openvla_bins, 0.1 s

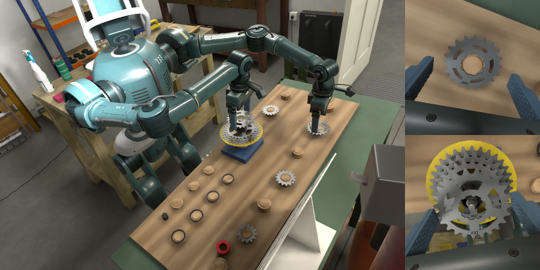R 132 -64 970, 11 72 69, -52 63 -58, 96. L 433 -53 1039, 17 75 64, -54 62 -57, 98. Base. Camera 774, -17 -74 -65

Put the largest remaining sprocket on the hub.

129 131 131 130 126 130 209 128 128 128 128 128 128 228 128 128 128
